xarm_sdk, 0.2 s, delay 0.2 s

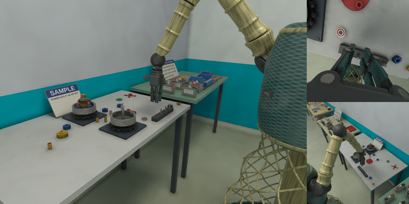R 648 -352 118, 1 0 -100, -53 -85 -1, 24. Base. Camera 715 767 483, -4 -94 -33, -100 3 3
arm.set_servo_cartesian([647.8, -351.6, 117.5, -179.6, -0.5, -31.9])
arm.set_gripper_position(182)
base.move(0.0, 0.0, 0.0)

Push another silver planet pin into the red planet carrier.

arm.set_servo_cartesian([623.7, -347.1, 100.1, -179.8, -0.2, -31.9])
base.move(-0.1, 0.0, 0.0)
